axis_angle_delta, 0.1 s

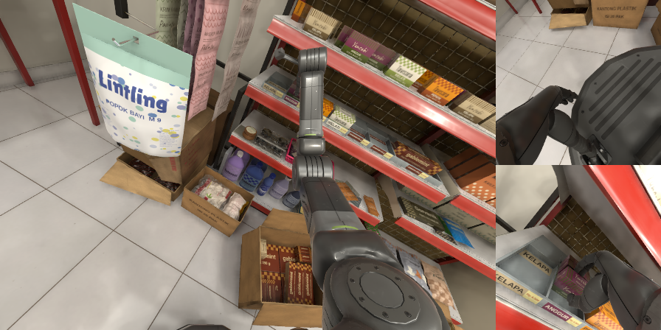R 575 -778 821, 6 -48 -88, 36 -81 47, 44, tips 15 18 124, 24 76 125, 6 77 125, -10 41 60, -22 40 54. L 170 131 304, -35 -13 -93, -91 28 31, 96, tips 15 12 123, 21 -106 124, 4 -106 125, -13 -107 122, -28 -104 102. Base. Head -48 29. Camera 287 -70 1049, 30 -65 -70, -66 -67 34

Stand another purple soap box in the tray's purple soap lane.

right position: 0.2 -0.3 0.6; rotation: -0.91 -0.42 0.00 3.4; gripper: 5.1; thumb: 0.0 -0.3 0.1; index: 0.0 0.5 0.0; middle: 0.0 0.3 0.1; ring: 0.0 0.0 0.4; little: 0.0 -0.1 0.4
left position: 0.0 0.0 0.0; rotation: -0.08 -1.00 0.04 0.1
base: 0.0 0.0 0.0
